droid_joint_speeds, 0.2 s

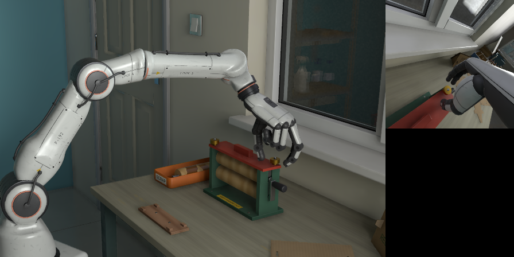R joints 30 27 67 -53 76 39, 624 -437 943, -1 0 -100, 13 -99 0, 60, tips 20 26 176, 33 107 178, 9 108 178, -14 57 89, -30 55 81. Torso joints 312. Base. Camera -838 -1187 1485, 78 56 -27, 58 -81 1

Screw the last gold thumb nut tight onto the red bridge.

[0.00, 0.00, 0.00, 0.00, 0.00, 0.00, 0.55, 0.000, 0.000, 0.000, 0.000, 0.000, 0.000, 0.000, 0.000, 0.000, 0.001, -0.001, 0.009, 0.000, -0.002, 0.007, 0.000, 0.000, 0.000, 0.00]
